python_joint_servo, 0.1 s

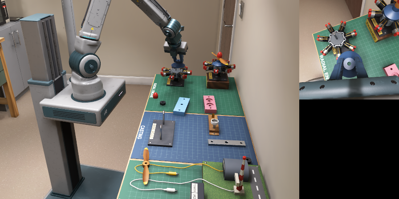R joints -54 18 -29 121 58 39 81, 434 311 987, 8 50 -86, 99 -15 0, 26. Torso joints 501. Base. Camera 692 -1147 1530, -24 85 -47, 96 27 -1
arm.servo_j([-0.944, 0.310, -0.503, 2.104, 1.015, 0.688, 1.419])
arm.gripper.move(0.026)
torso.move(0.501)
base.move(0.000, 0.000, 0.000)

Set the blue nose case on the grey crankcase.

arm.servo_j([-1.005, 0.344, -0.456, 2.021, 0.986, 0.701, 1.495])
arm.gripper.move(0.000)
